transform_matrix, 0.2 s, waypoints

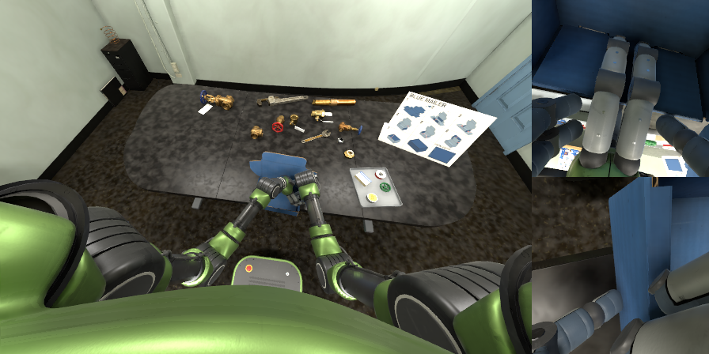R 473 -124 771, 2 24 -97, 7 97 24, 4, tips 0 -5 142, 12 16 146, -12 15 145. L 477 -114 840, -4 -70 -72, 100 4 -9, 59, tips 0 38 145, 12 -39 146, -12 -38 146. Base. Camera 97 9 1644, 50 6 -86, 13 -99 0
right matrix: -0.997 0.069 0.019 0.473 0.072 0.968 0.241 -0.124 -0.001 0.242 -0.970 0.771; gripper: 0.004; thumb: 0.000 -0.005 0.142; index: 0.012 0.016 0.146; middle: -0.012 0.015 0.145
left matrix: -0.091 0.995 -0.041 0.477 0.717 0.037 -0.696 -0.114 -0.691 -0.093 -0.717 0.840; gripper: 0.059; thumb: 0.000 0.038 0.145; index: 0.012 -0.039 0.146; middle: -0.012 -0.038 0.146
base: 0.000 0.000 0.000

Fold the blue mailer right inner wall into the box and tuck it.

right matrix: -0.997 0.069 0.017 0.474 0.071 0.966 0.247 -0.124 0.001 0.248 -0.969 0.772; gripper: 0.007; thumb: 0.000 -0.008 0.142; index: 0.012 0.018 0.146; middle: -0.012 0.018 0.145
left matrix: -0.095 0.993 -0.065 0.470 0.731 0.025 -0.682 -0.111 -0.676 -0.112 -0.728 0.820; gripper: 0.062; thumb: 0.000 0.043 0.146; index: 0.012 -0.037 0.147
